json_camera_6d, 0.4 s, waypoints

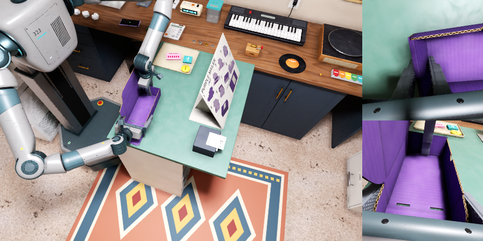R -222 -30 1262, 25 -55 80, 96 24 -13, 120. L -177 -167 1344, 1 42 91, -28 87 -40, 25. Base. Camera 1101, 1 -50 -86
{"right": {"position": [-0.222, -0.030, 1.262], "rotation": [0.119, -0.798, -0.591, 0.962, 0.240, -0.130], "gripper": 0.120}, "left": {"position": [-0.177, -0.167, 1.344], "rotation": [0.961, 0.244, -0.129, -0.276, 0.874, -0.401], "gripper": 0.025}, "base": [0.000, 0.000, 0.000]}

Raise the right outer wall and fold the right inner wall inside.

{"right": {"position": [-0.221, -0.031, 1.263], "rotation": [0.116, -0.798, -0.591, 0.962, 0.237, -0.132], "gripper": 0.114}, "left": {"position": [-0.176, -0.171, 1.343], "rotation": [0.961, 0.245, -0.130, -0.277, 0.835, -0.476], "gripper": 0.015}, "base": [0.000, 0.000, 0.000]}
